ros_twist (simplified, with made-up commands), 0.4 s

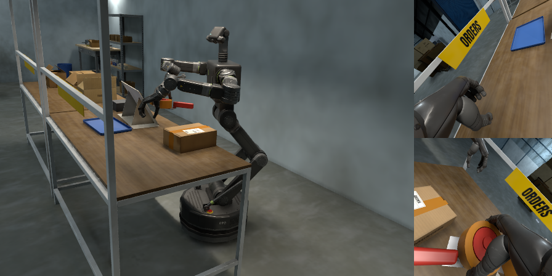R 398 99 1010, 0 0 -100, 74 67 0, 96, tips 16 -15 121, 21 103 123, 4 102 127, -12 102 122, -28 104 103. L 502 436 1021, 8 -3 -100, -94 34 -8, 39, tips 15 -20 124, 21 -75 125, 4 -74 125, -12 -75 122, -27 -77 109. Base. Camera 573 2159 1491, -21 -92 -32, -98 20 5

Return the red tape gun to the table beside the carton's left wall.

right_twist: {linear: {x: 0.000, y: 0.000, z: 0.000}, angular: {x: 0.00, y: 0.00, z: 0.00}}
right_gripper: {position: 0.088}
right_thumb: {thumb_x: 0.000, thumb_y: 0.000, thumb_z: 0.000}
right_index: {index_x: 0.000, index_y: 0.000, index_z: 0.000}
right_middle: {middle_x: 0.000, middle_y: 0.000, middle_z: 0.000}
right_ring: {ring_x: 0.000, ring_y: 0.000, ring_z: 0.000}
right_little: {little_x: 0.000, little_y: 0.000, little_z: 0.000}
left_twist: {linear: {x: 0.000, y: 0.000, z: 0.000}, angular: {x: 0.00, y: 0.00, z: 0.00}}
left_gripper: {position: 0.039}
left_thumb: {thumb_x: 0.000, thumb_y: 0.000, thumb_z: 0.000}
left_index: {index_x: 0.000, index_y: 0.000, index_z: 0.000}
left_middle: {middle_x: 0.000, middle_y: 0.000, middle_z: 0.000}
left_ring: {ring_x: 0.000, ring_y: 0.000, ring_z: 0.000}
left_little: {little_x: 0.000, little_y: 0.000, little_z: 0.000}
cmd_vel: {linear: {x: 0.000, y: 0.143}, angular: {z: 0.297}}
